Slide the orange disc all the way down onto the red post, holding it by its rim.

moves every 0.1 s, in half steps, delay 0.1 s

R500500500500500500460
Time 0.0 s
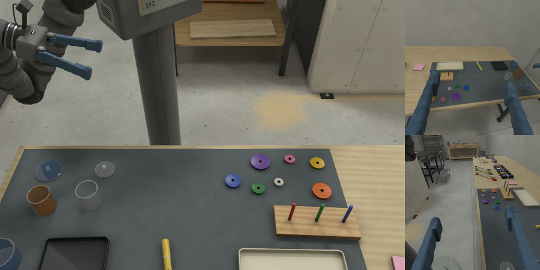C547 R437629430594533500504487401124e362681466 L535592459479541411403504525124e599622553

R508504494500500500460
R520508482500500500460
R544516466
R568524449
R591532439502506504460e526500456
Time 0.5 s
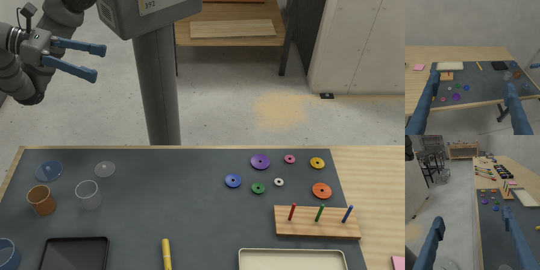C547 R441630427594533500505487401100e363681465 L535592459479541411403504525124e599622552

R609538435504512510484e529496440
R621540435506518516500e531488426
R627540437508522518500e535480416
R631540443508524520500e541476410
R634540447508524520500e551472406
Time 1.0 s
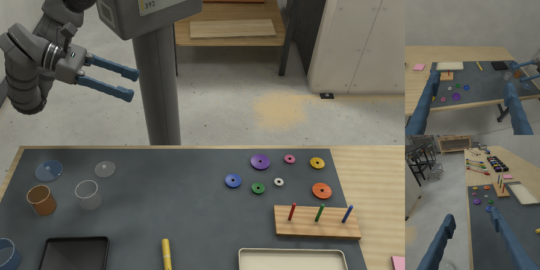C547 R463638414591541494498492400070e368680453 L535592459479541411403504525124e599621552

R634538451508524520500e563470401
R636538453508524518500e579468401
R638536457508522518500e593468405
R640536461508522518500e603464409
R640534463508522520500e601448407
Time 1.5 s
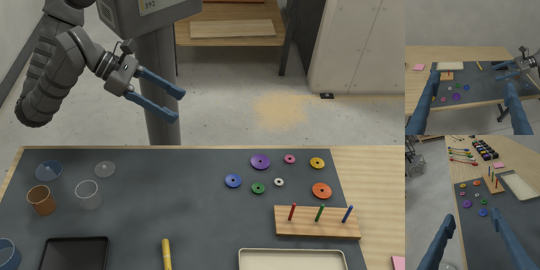C547 R490646404583554485484498401070e381674433 L535592459479541411403504524124e599621552

R640534465508522520500e597430405
R640534465508522520500e597418409
R640536465508524518500e601412417
R640536465508524518500e611410429
R638536465508522518500e617408439
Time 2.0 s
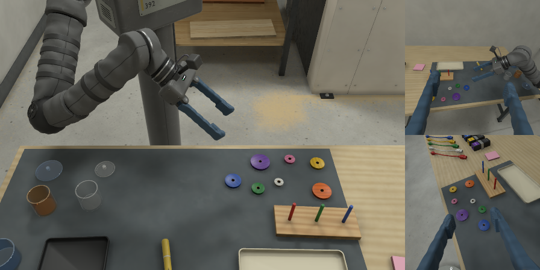C547 R518653397572566478470501405070e401661414 L535592459479541411403504524124e599621552

R638534465508522518500e626404451
R638534465508522518500e632400463
R638536465508522520500e638398477
R638538465508522520500e644398491
R636542465508522518500e648402509
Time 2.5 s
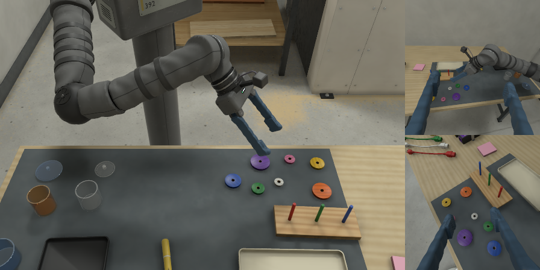C547 R546661391558577473456502410070e427642404 L535592459479541411403504524124e599621552

R634548465508522518500e650408527
R626560465508522518500e654416545
R620572463508522518500e659432569
R604582465504518514500e645466581
R586590471
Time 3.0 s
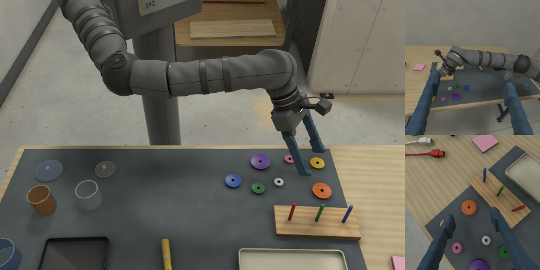C547 R571673383543586471443501418070e457624410 L535592459479541411403504524124e599621552

R562584477
R542570486
R526548492
R514528498500500498500
hold
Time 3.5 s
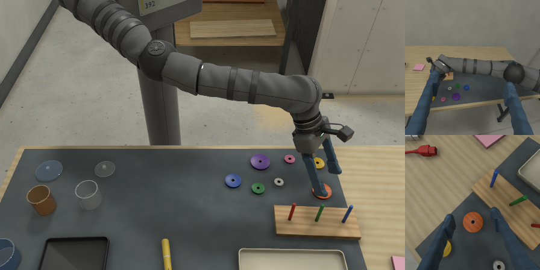C547 R582687379540587470440500420070e476625424 L535592459479541411403504525124e599622552

hold
hold
R500500500
R500500500500500500492
R500510500
R502524502
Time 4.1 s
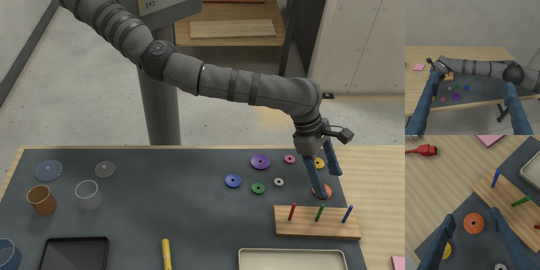C547 R582688379540587470440500420070e477626425 L535592459479541411403504525124e599622553

R502536502
R502540502
R500538500
R500532500
R500522500
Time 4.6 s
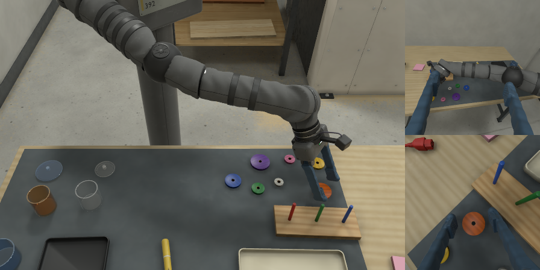C547 R582694380540587470440500420062e478629427 L535592459479541411403504525124e599622553

hold
hold
hold
R500500500500500500460
R500500500500500500460
R500500500500500500460
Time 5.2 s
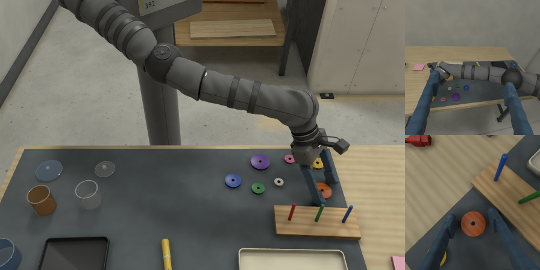C547 R582696380540587470440500420062e478630428 L535592459479541411403504525124e599622553

hold
R500500500500500500460
R500500500500500500490
R500500500500500500490
R500492500500500500490
R500478500
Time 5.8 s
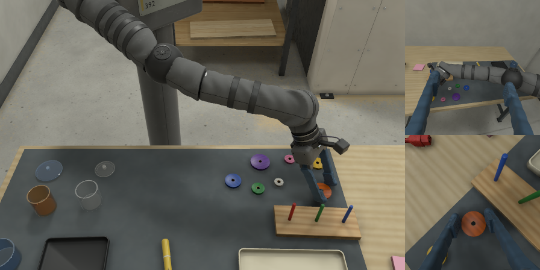C547 R582697380540587470440500420048e478630428 L535592459479541411403504525124e599622553

R500452498
R500428498
R492404494500502500500
R482386484500504500500
R460388464500506500500
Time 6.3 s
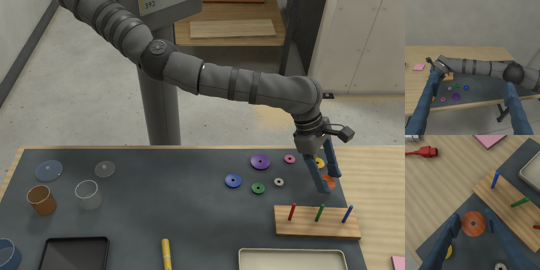C547 R582684379540586470440500420048e476626425 L535592459479541411403504525124e599622553

R435402443502508500500
R417432427502508502500
R407462417502508502500
R411486421
R423500431500506500500
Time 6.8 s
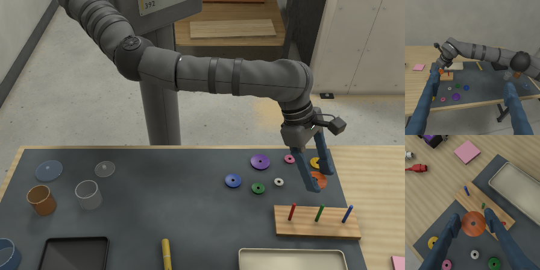C547 R568669367538587468436500423048e465617414 L535592459479541411403504525124e599622553

R439508445
R456516460
R472520474
R482522484
R490518492
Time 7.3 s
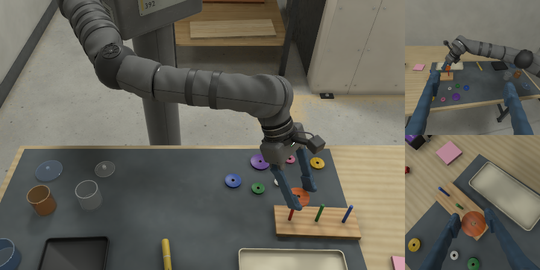C547 R558672357538587467434500425048e455618408 L535592459479541411403504525124e599622553

hold
hold
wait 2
R502504502
R502506502
R502510502
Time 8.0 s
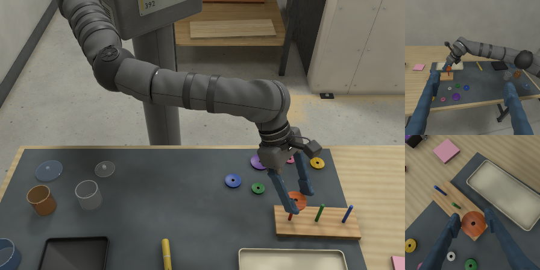C547 R557673357538587467434500425048e454619407 L535592459479541411403504525124e599622552

R500512500
R500512500
R500512500
R500512500
R500516500e500516502
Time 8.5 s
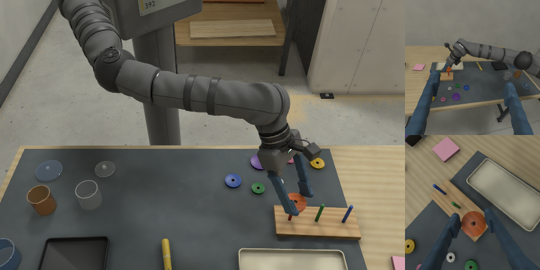C547 R557675357538587467434500425048e454620408 L535592459479541411403504525124e599622552

R500522500
R500534500
R500540500
R500546500
R500552500
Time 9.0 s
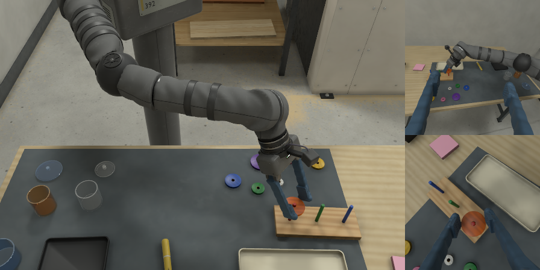C547 R557680357538587467434500425048e455624408 L535592459479541411403504525124e599622553

R500552500
R500548502
R500544500
R500534500
R500526500
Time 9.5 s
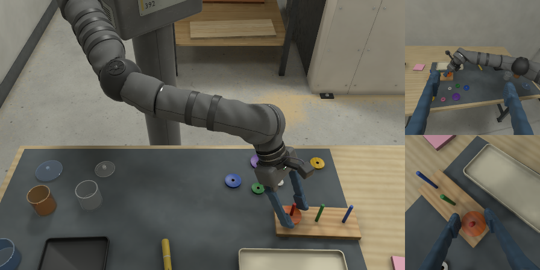C547 R557690357538587467434500425048e455629410 L535592459479541411403504525124e599622553

hold
hold
R500502500
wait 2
R500502500500500500515
hold
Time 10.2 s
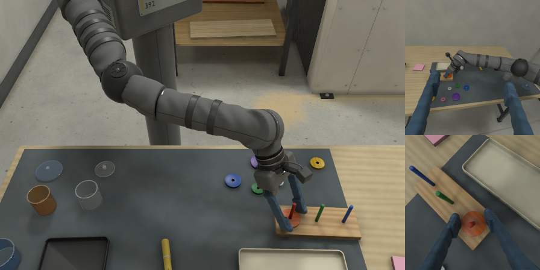C547 R557693357538587467434500425048e455630410 L535592459479541411403504525124e599622553

hold
hold
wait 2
R500492500
R500476500
R500450500
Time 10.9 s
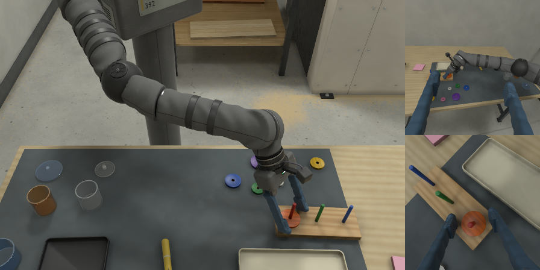C547 R557693357538587467434500425063e455630410 L535592459479541411403504525124e599622553

R500422500
R498396502
R492378506
R478382518
R458404536
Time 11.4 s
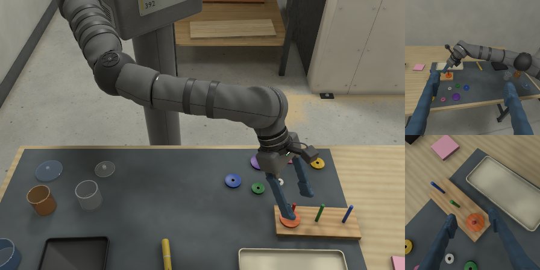C547 R557675358538586467434500425063e454622408 L535592459479541411403504525124e599622553

R450434544
R452458542
R464478530
R480490518
hold
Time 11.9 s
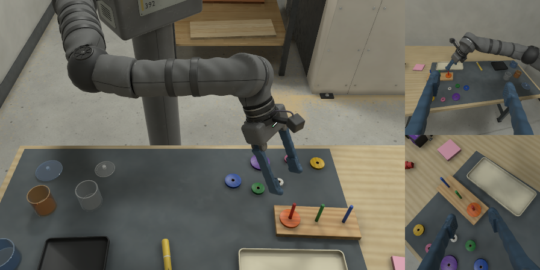C547 R548663365538586467434500425063e442615402 L535592459479541411403504525124e599622553

hold
hold
hold
hold
hold
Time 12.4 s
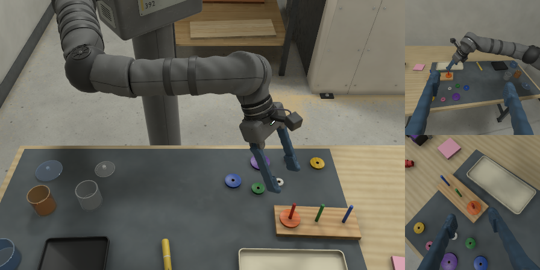C547 R548663365538587467434500425063e441615402 L535592459479541411403504525124e599622553

hold
hold
hold
hold
hold
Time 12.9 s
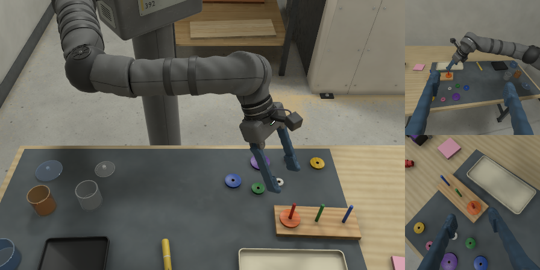C547 R548663365538587467434500425063e441615402 L535592459479541411403504525124e599622553

done
